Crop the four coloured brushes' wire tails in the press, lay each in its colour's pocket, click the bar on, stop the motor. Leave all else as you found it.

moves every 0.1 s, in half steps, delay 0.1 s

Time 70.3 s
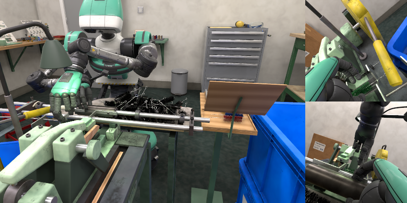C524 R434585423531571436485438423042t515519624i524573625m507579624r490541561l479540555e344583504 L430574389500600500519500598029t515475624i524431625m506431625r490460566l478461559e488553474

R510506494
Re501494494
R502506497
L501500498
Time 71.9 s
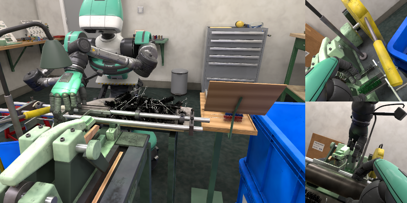C524 R426586425531571436485437423042t515520624i524573625m507579625r490541561l479540555e337582508 L430574389500600500519500598029t515475624i524431625m506431625r490460566l478461559e488553473

hold
hold
hold
hold
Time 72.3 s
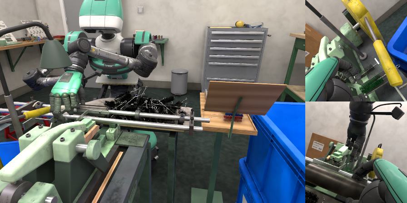C524 R425586425531571436485437423042t515520624i524573625m507579625r490541561l479540555e336582509 L430574389500600500519500598029t515475624i524431625m506431625r490460566l478461559e488553474

hold
hold
L490518494t500498500i500501500m500502499
L481538489t501494499i500503500m500504499r500500498l501500499
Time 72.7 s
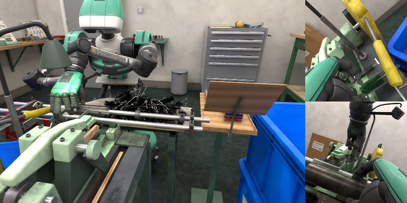C524 R425586425531571436485437423042t515520624i524573625m507579625r490541561l479540555e336582509 L430575388500600500519500598029t515475624i524431625m506431625r490460566l478461559e487553474

L479546488t500500501i500501500m500501500r501500500l501500500
L487542490r500500501
L491538495t500503501i500499500r500500501
L497534498m500499500
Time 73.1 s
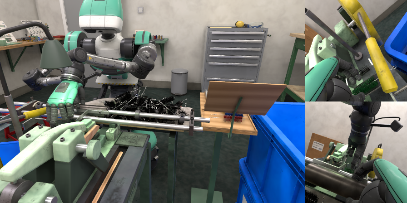C524 R425586425531571436485437423042t515520624i524573625m507579625r490541561l479540555e336582509 L426584386500600500519500598027t515474625i524432625m506432625r490460566l479461559e484556474

L500520500
hold
hold
hold
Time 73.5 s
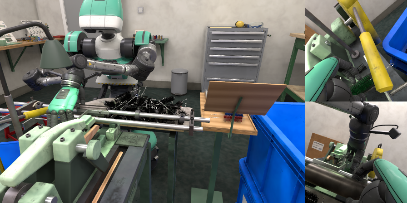C524 R425586425531571436485437423042t515520624i524573625m507579625r490541561l479540555e336582509 L426587386500600500519500598028t515474625i524432625m506432625r490460566l479461559e484558474

hold
hold
Lt500501499
Lt500496499i500501500
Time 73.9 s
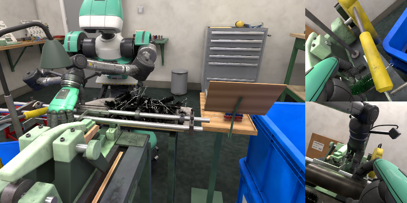C524 R425586425531571436485437423042t515520624i524573625m507579625r490541561l479540555e336582509 L426587386500600500519500598028t515474625i524432625m506432625r490460566l479461559e484558474

Lt500492498i500503499m500503499r500500499l500500499
L501498498501500498500t500491498r500500497l500500497
L501484498500500493500t500493499i499503499m500503499
L499470497498500487500r500500497
